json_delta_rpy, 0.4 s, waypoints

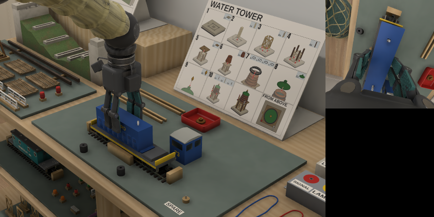R 686 132 94, -1 0 -100, 93 37 0, 56. Camera 393 -1005 734, 29 84 -46, 94 -33 -1

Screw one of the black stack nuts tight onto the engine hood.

{"arm": {"position": {"x": -1.0, "y": 0.0, "z": 27.3}, "rotation": {"roll": 0.0, "pitch": 0.1, "yaw": 6.0}}}
